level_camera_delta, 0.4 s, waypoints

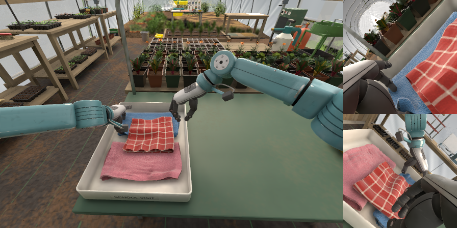R 41 351 397, -4 100 0, -100 -4 4, 13, tips 15 33 124, 21 61 126, 4 61 125. L -197 420 425, -2 98 17, -7 17 -98, 79, tips 14 -20 124, 26 -139 103, 4 -91 126. Base. Head 0 40. Camera 449, 0 64 77, 100 0 0

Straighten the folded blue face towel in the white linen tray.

R500500500500500500501t500501500i500500500m500500500 L500505501489500501502t500502500i500500500m500500500 B500500500
